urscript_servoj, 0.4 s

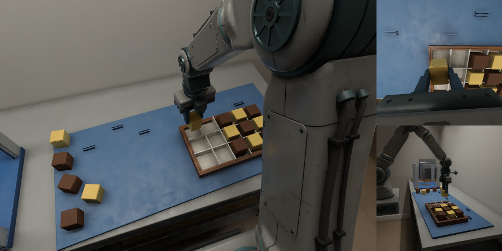R joints 9 27 9 113 -7 40 -5, 523 -18 140, 0 0 -100, 14 -99 0, 38. Torso joints 536. Base. Camera 130 134 696, 54 -18 -82, -31 -95 1
servoj([0.1644, 0.4797, 0.1566, 1.9643, -0.1159, 0.7036, -0.0807])
rq_move(167)
set_torso([0.536])
set_base([0.000, 0.000, 0.0000])

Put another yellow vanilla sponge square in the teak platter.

servoj([0.2668, 0.5307, 0.1191, 1.9193, -0.0946, 0.6955, -0.1391])
rq_move(172)
set_base([0.000, 0.000, -0.0002])
